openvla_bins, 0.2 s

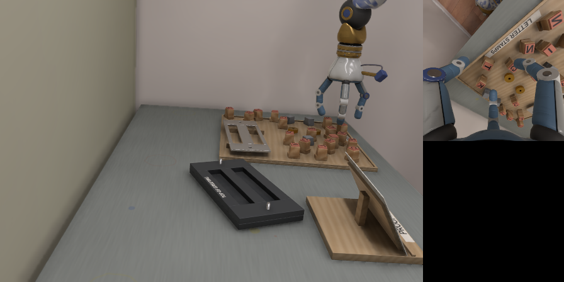R 331 -69 1155, -6 95 32, -95 4 -31, 86, tips 0 -56 147, 42 24 147, -42 24 147. Base. Camera 347, 6 -94 -32

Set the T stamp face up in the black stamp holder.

128 128 128 128 128 128 118 128 146 127 118 122 128 139 122 128 128 128 128
